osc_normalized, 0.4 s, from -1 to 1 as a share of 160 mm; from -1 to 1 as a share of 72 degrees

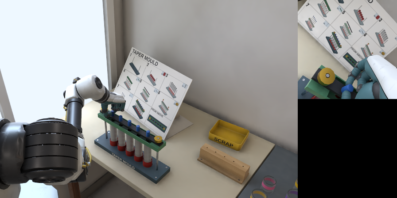R 599 -288 954, 0 -3 -100, 69 -72 2, 2, tips 18 34 106, 19 58 108, 6 45 63, -10 43 56, -22 42 51. Base. Camera -426 -314 1729, 82 -10 -56, -11 -99 1

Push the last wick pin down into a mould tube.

[-0.004, 0.003, -0.039, 0.000, 0.000, 0.000, 1.00, 0.000, 0.000, 0.000, 0.000, 0.000, 0.000, 0.000, 0.000, 0.000, 0.000, 0.000, 0.000, 0.000, 0.000, 0.000, 0.000, 0.000, 0.000]
